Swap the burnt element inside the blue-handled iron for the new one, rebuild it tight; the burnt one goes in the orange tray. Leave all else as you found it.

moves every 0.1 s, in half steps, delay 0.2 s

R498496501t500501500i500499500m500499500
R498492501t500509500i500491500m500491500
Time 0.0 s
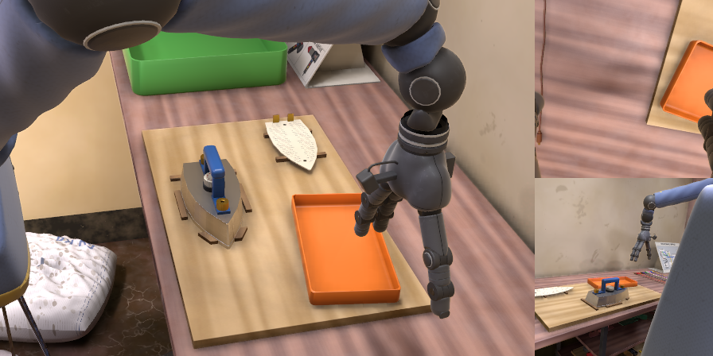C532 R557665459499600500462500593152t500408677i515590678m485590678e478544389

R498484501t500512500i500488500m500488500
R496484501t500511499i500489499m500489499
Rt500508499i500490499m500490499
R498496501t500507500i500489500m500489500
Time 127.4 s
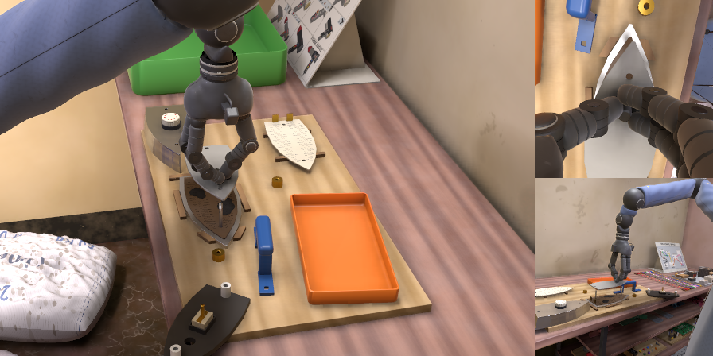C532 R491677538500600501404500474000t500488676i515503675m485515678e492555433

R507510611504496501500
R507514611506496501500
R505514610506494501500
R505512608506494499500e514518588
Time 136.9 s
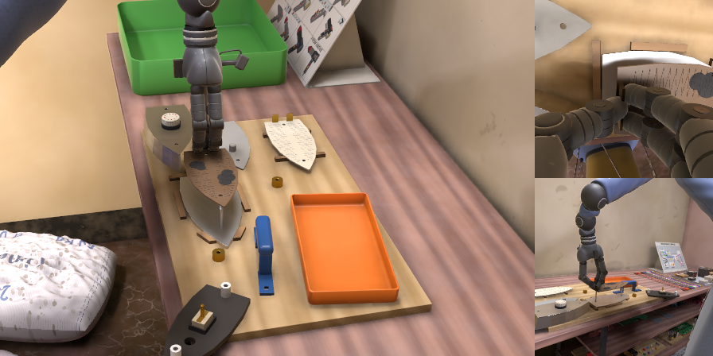C532 R483680565505597478523477405000t500492676i515508678m485507678e477536489

R579494451502506500500e535524440
R587502447502506500500e551542434
R589504447500508500500e543538440
R587502447500508498500e531528448
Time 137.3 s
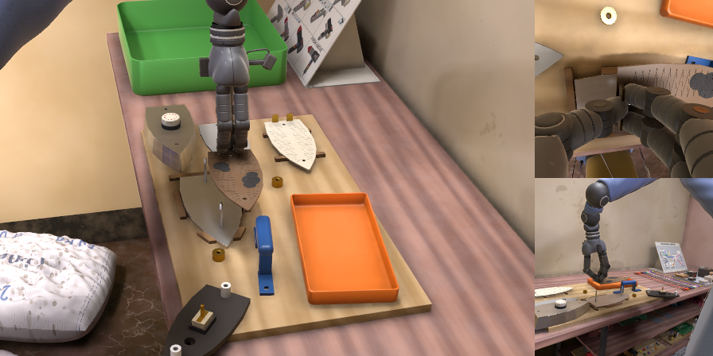C532 R499678555503598479519479404000t500492676i515507678m485507678e483539476

R586500449500508498500e539542439
R585504446500508498500e539546441
R585512446500508500500e530538454
R579520451500506498500e522528468
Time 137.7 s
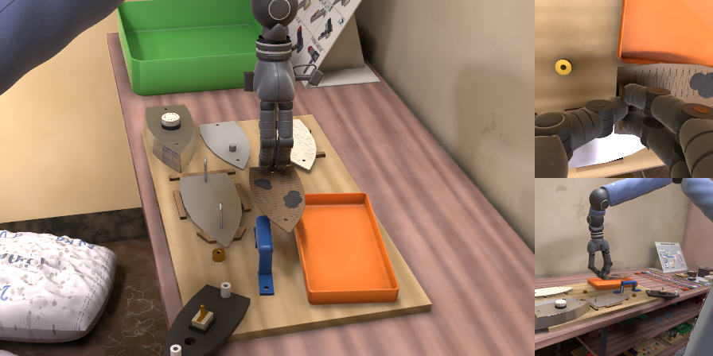C532 R515679546502598480514480403000t500492676i515507678m485507678e488545467

R569530459500506498500e522530478
R543536473e521530489
R519534488500502498500e517526498
R504518499
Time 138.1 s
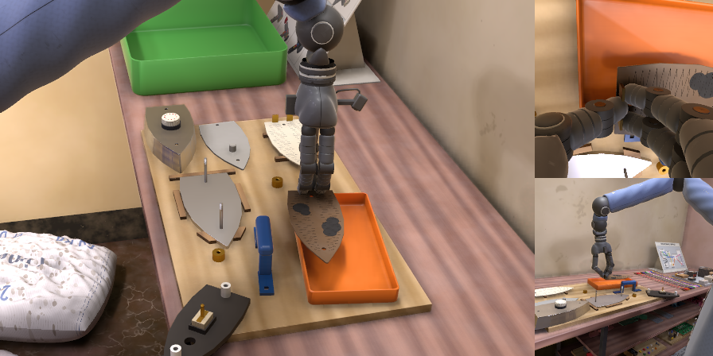C532 R531685536500598481509481402000t500492676i515507678m485507678e493552459

R498504500
hold
hold
hold
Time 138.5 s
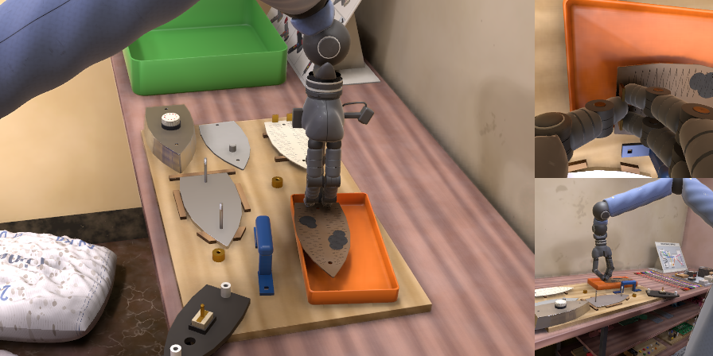C532 R533689534501598482508482402000t500492676i515507678m485507678e495554458

hold
R498510501
R496524501e522534501
R496532501498498500500e528544496
R498528501e526542496
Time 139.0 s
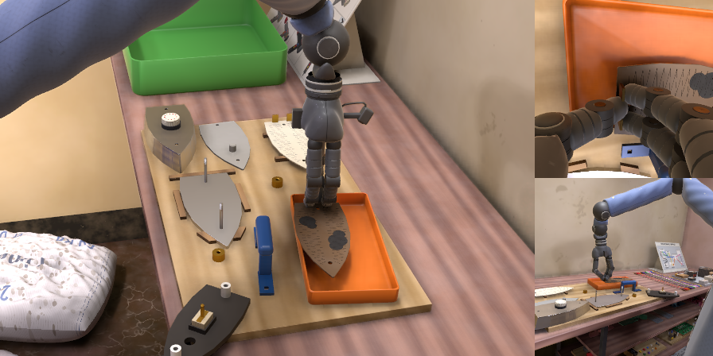C532 R533690534501598482508482402000t500492676i515507678m485507678e495555458

R496526501
R496528499
R496526499
hold
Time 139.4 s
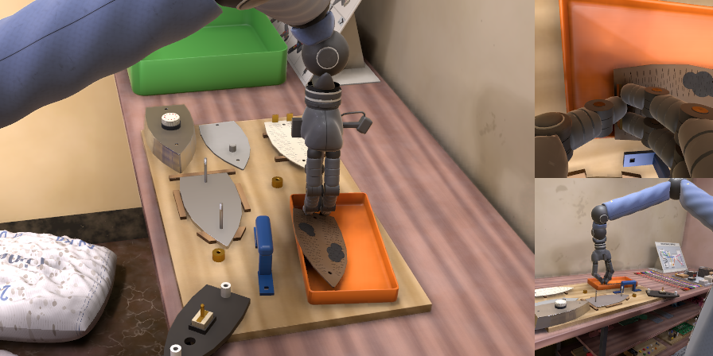C532 R533694535500598481509481402000t500492676i515506677m485508676e499561458

hold
R495512497
R495498497
R496484499
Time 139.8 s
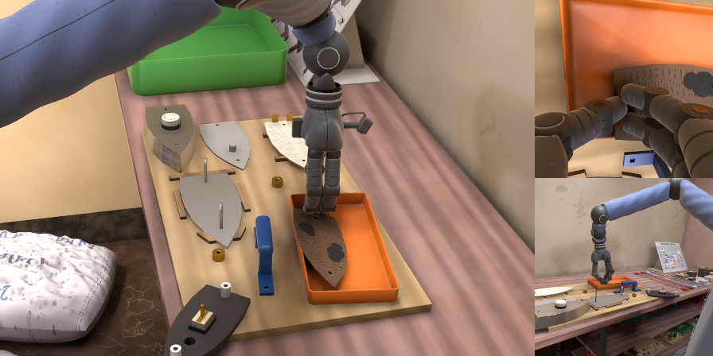C532 R533694535500598480510480402000t500492676i515506677m485508675e500561458

R500474500
R511474498t500509496i500495498m500493498
R523482499t500508496i500496498m500495498
R531492499
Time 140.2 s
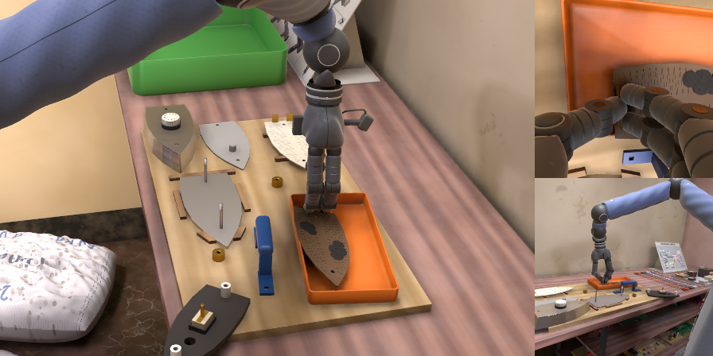C532 R533692535500598481509481402000t500491676i515506677m485507677e499560457

R529496501t500510496i500495498m500494498
R516498500t500511495i500494497m500493497
Rm500492497
hold
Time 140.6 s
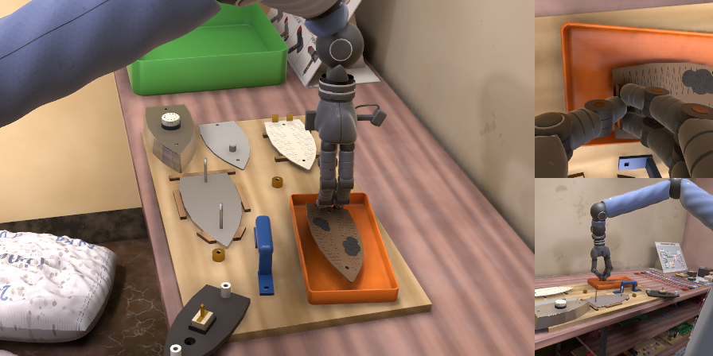C532 R539690534501598481509481402000t500491677i515506677m485507677e499560458

hold
R498498501499500498500
R498502501500500492500
R496506501501502486500
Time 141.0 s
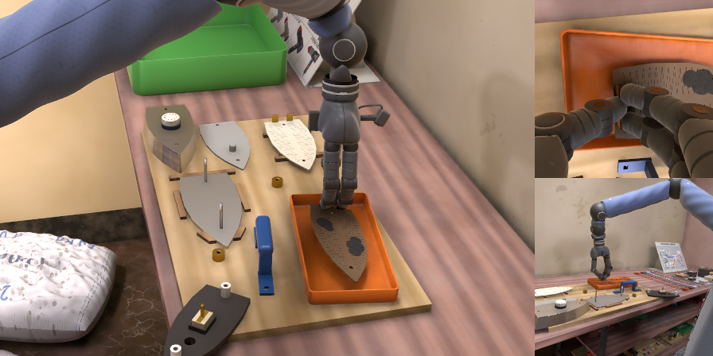C532 R540690534501598481509481402000t500491677i515506677m485507677e499560458

R494508501502502484500
R492508500502502482500
R493508503502502482500
R494508501502504482500
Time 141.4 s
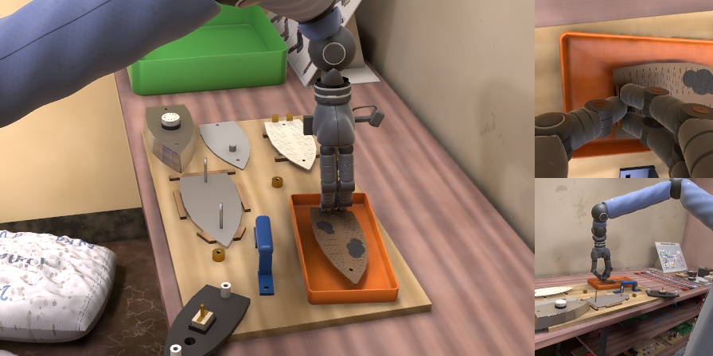C532 R540692534510598482507481402000t500491677i515506677m485507677e498560456

R494508501500504484500e499498504
R494508501502502484500e499498506
R495506503501502488500
R496506501
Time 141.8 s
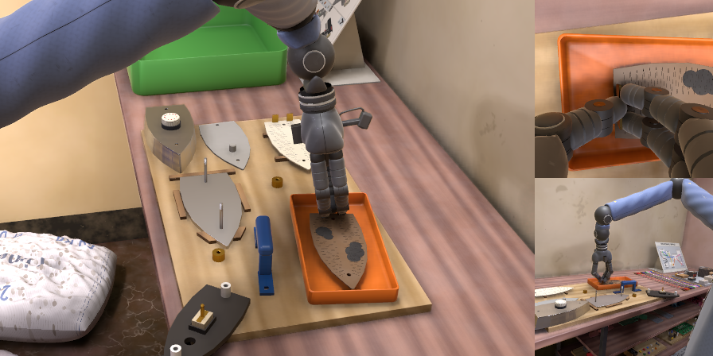C532 R539694534522596482502482402000t500491677i515506677m485507677e498559456

R498508501
R498508501
hold
R498498501500500498500
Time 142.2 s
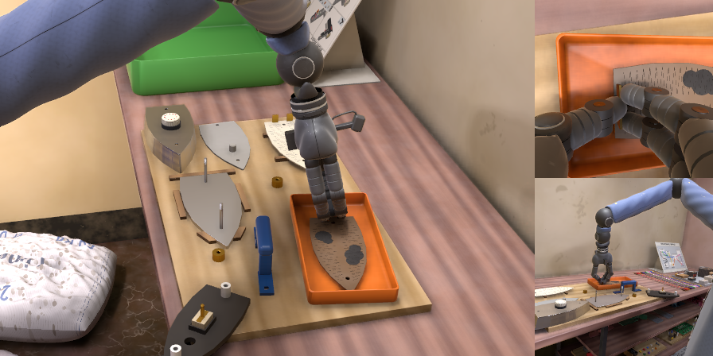C532 R539696534525595483501482402000t500491677i515506677m485507677e498560456

hold
hold
R498500500506498499500t500508496i500496498m500493497e509518471
R498500500512496501500t500503499i500499500m500498499e514532442
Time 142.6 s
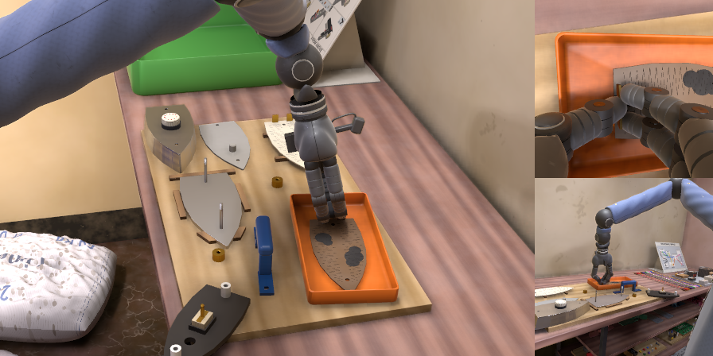C532 R539696534526595483500482402000t500491677i515506677m485507677e498560456

R497502495516496502500t500499500i500501500m500501500e517542428
R497502497516496500500t500498500i500503500m500502500e515542429
R498502500513498499500t500497500i500504500m500504501
R498500501508498500500t500496499i500505500m500505501
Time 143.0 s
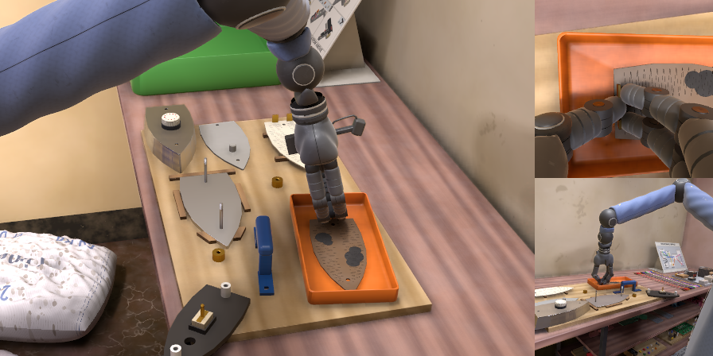C532 R539697534525596492503491400000t500490677i515506677m485507676e501566444

R498484501t500491500i500509501m500512502
R498466501t500491500i500508501m500513502
R496454501t500495500m500508501
R496456501i500503500m500501500
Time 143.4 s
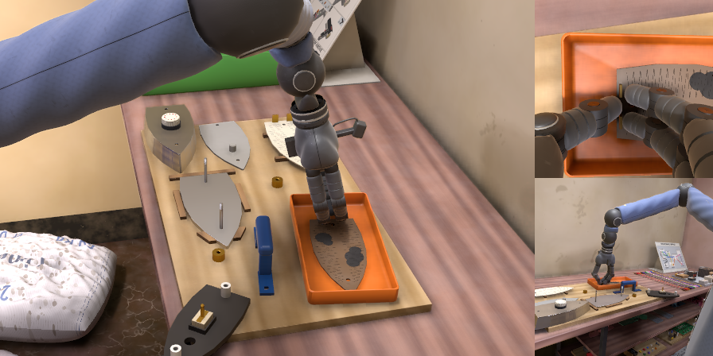C532 R539696534525597497504495400004t500485677i515511677m485512677e501567440

R496472499
Ri500501500
hold
hold
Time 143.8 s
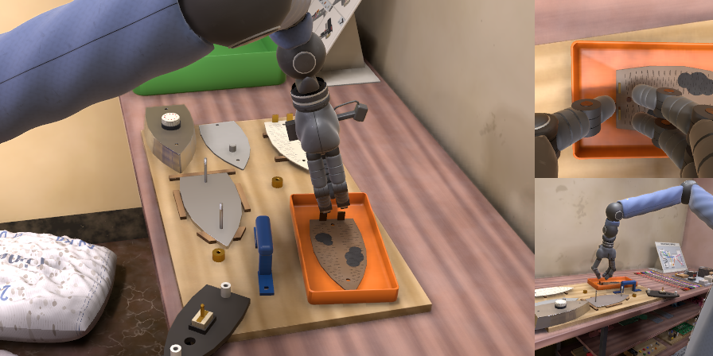C532 R539688534525597497504496400015t500480677i515517678m485519678e498563438

R493498523500508500500t500496500i500505500m500504500
R487496544501518502500t500487500i500514500m500513500
R485498564503528505500t500480500i500521500m500521500
R485498572505534505500t500475500i500526500m500526500e512506571
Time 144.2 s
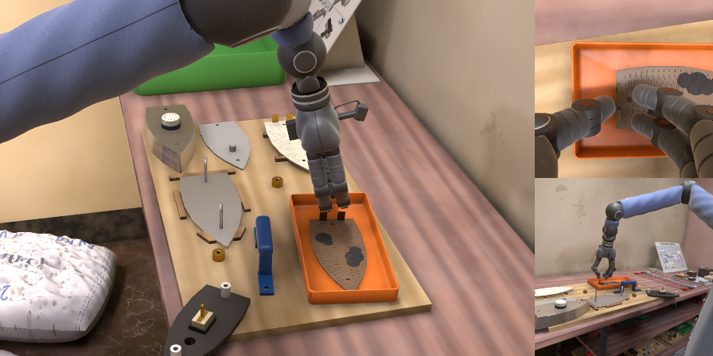C532 R539688535525597497502496400016t500479677i515518678m485519678e499563440

R483498572505536505500t500473500i500527500m500527500
R484496568505538505500t500476500i500524500m500524500
R485498564507538506500
R485498562507538506500
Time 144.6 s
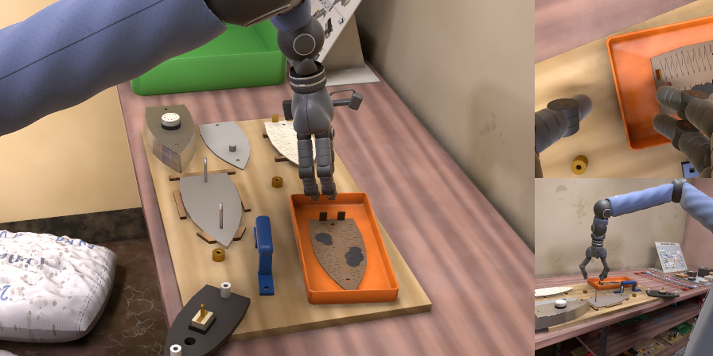C532 R536688549521598494480498402070t500453677i515545678m485545678e501564454

R486498560505536505500
R485498562505536505500
R485496562505536505500e505516555
R486496560505538505500e495500554
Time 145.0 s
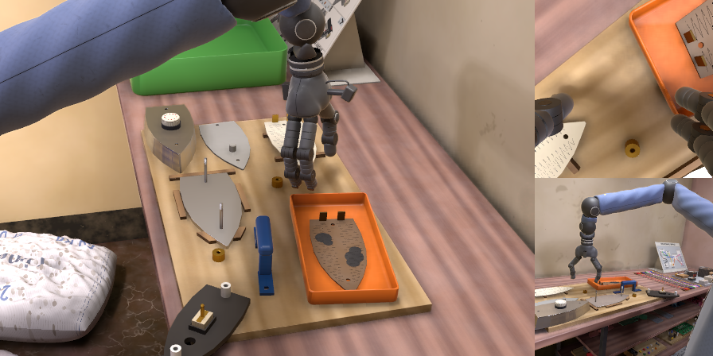C532 R533689564514599493451501413100t500437677i515560678m485561678e503568470

R486496560505538505500e488492559
R486496560505538505500e493504554
R486498560507536506500e503520546
R487498563507536506500
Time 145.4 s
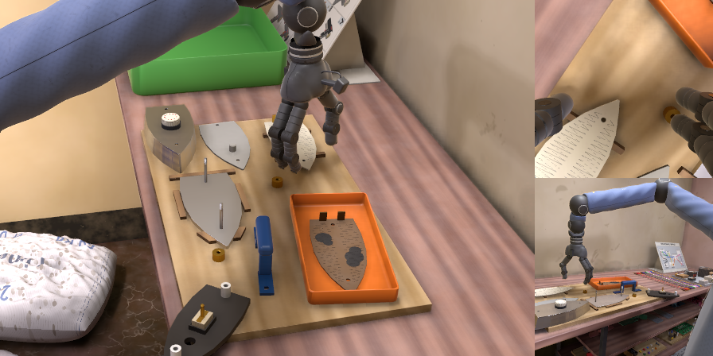C532 R530688577508599493428501430101t500437677i515560678m485561678e501568482

R487498563507536506500
R482498568505538505500e495516554
R483498572505538505500e486502560
R480500573505534505500e490512557
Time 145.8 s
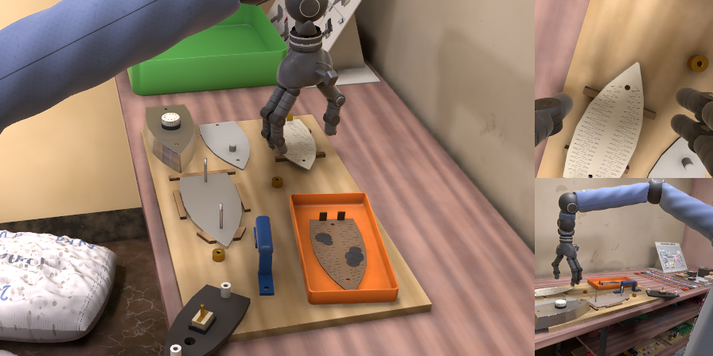C532 R528688588503600496414500449101t500437677i515561678m485561678e502571488

R487512554505526503500e503528538
R493526531503518503500
R497520512502510500500
R497506503
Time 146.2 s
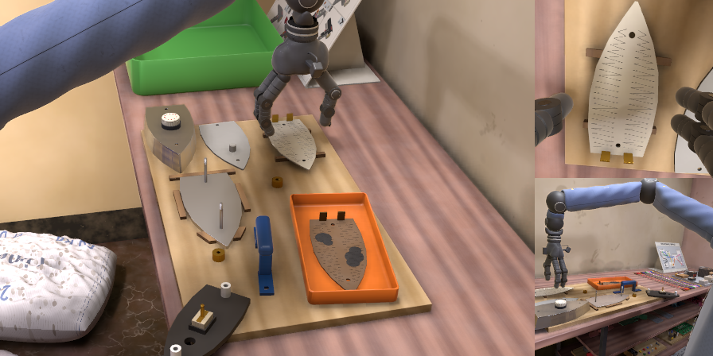C532 R524691603498600498404498473101t500437677i515561678m485561678e501575500

hold
hold
R493510503
R489520504502498500500
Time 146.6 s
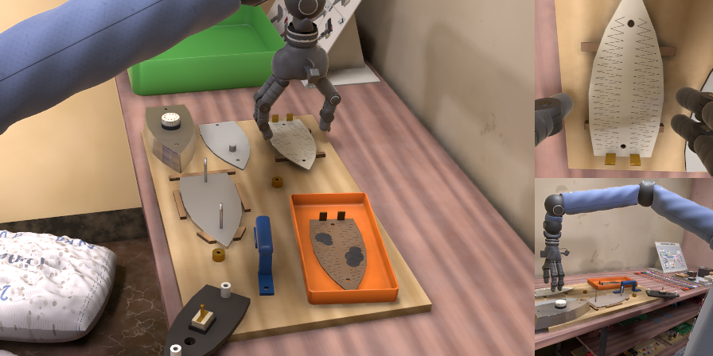C532 R524693603498600499403498476101t500437677i515561678m485561678e501576500

R491526504
R494522501
R496518501
R496512501
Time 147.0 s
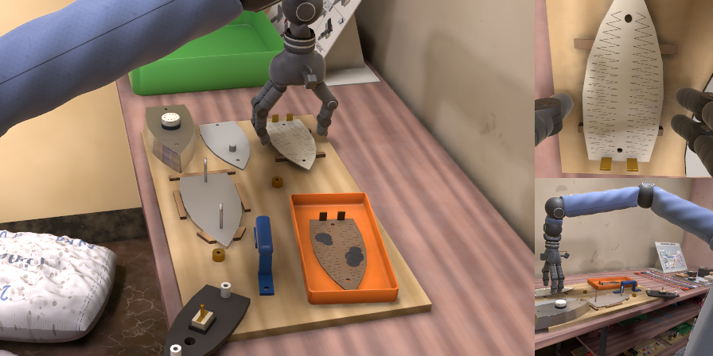C532 R523697604498600500403498475101t500437677i515561678m485561678e503579500

R498506501
hold
R498500501
hold
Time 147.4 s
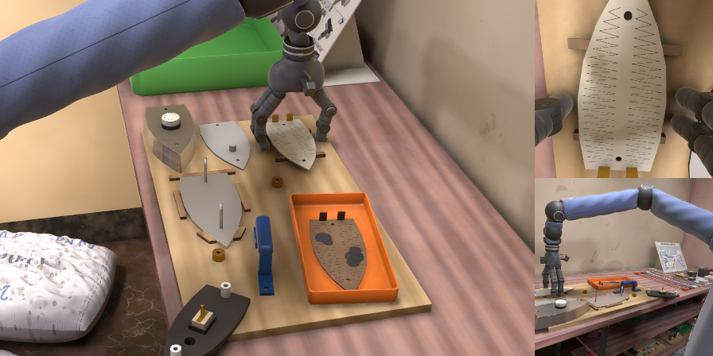C532 R523699604498600500403498475101t500437677i515561678m485561678e503580500

Rt500506500i500496500m500496500
Rt500514500i500488500m500488500
hold
Ri500488500m500488500
Rt500495500i500488500m500501500
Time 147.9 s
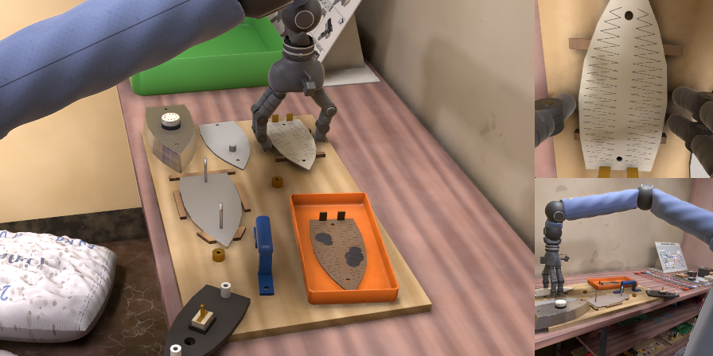C532 R523699604499600500403499475089t500443677i515554678m485554678e503580500

Rt500498500i500499500m500499500
Rt500502500i500498500m500497500
Rt500508500i500498500m500494500
R498500501
R498490501t500509499i500494499m500493499
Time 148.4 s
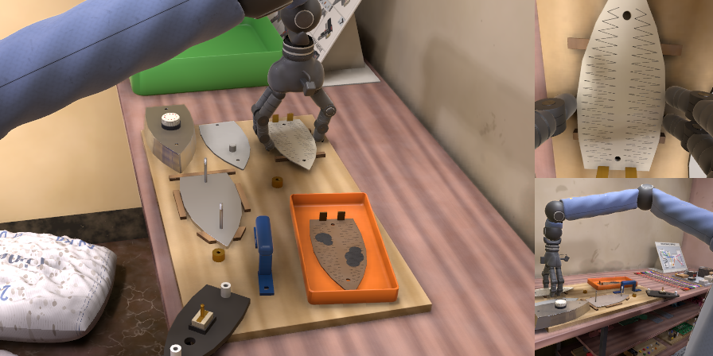C532 R523699604498600500403498475086t500442677i515550678m485551678e503580500

R496476499
R492452492i500493499m500492499
R484436482t500508500i500494500
R467442455e495462453
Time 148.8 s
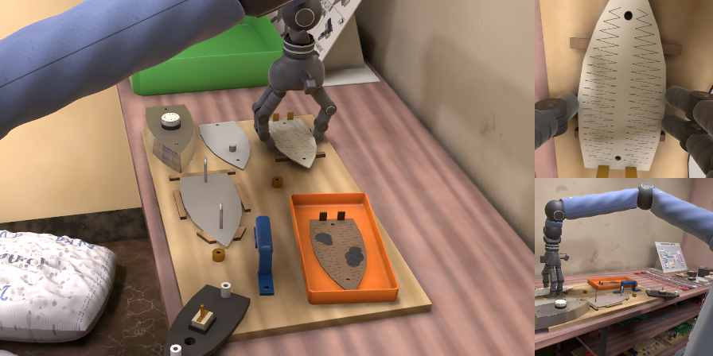C532 R523698604498600500403498475083t500444676i515549678m485550678e503579500

R451462429e503470429
R445474413e508478414
R443478410e509484412
R440476414e504484415
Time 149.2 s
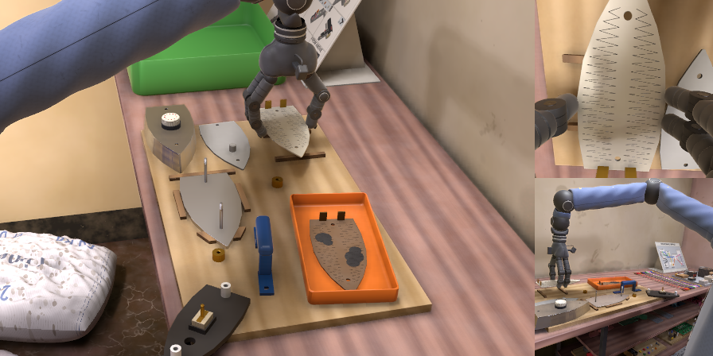C532 R516687593499600500403499475083t500444676i515549678m485550678e502570484

R440478416e501486418
R440478414e497486417
R441480412e497490417
R441486412e495494417
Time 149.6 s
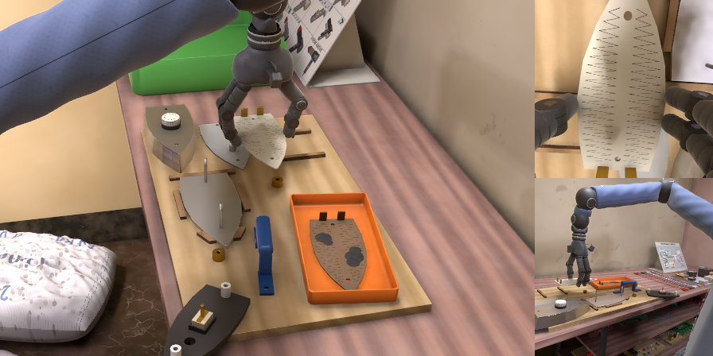C532 R506683577499600501403499475083t500444676i515549678m485550678e502567470

R441490412e495498419
R442498416e496504423
R448502424e496506429
R465516448
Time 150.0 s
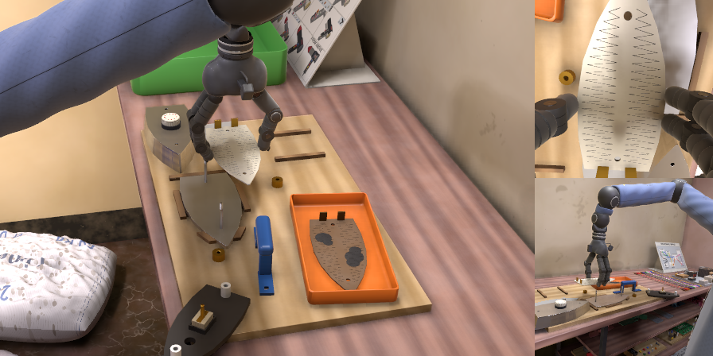C532 R492680556499600501403499475083t500444676i515549678m485550678e501564448

R481524475
R491520496
R496506501
hold
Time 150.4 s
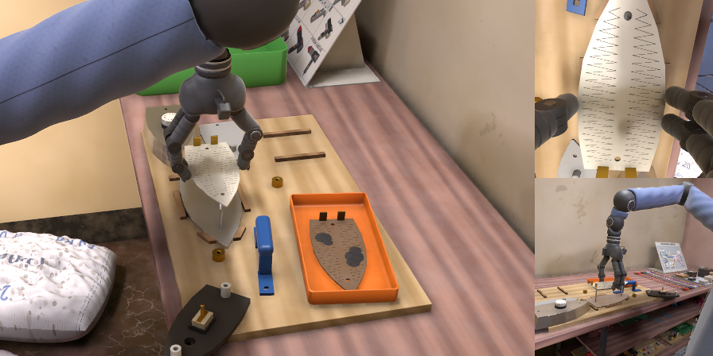C532 R487683546499600500403499475083t500444676i515549678m485550678e501566442

hold
hold
R500502502498500500500
R499508504
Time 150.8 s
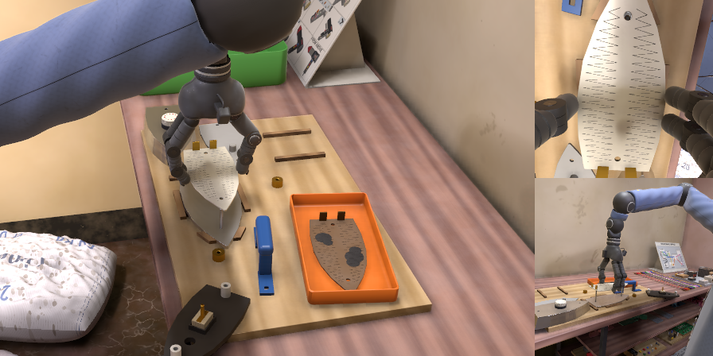C532 R486684546498600500403498475083t500444676i515549678m485550678e501567442

R497510503499500498500
R496508501
R496508499
R498508500
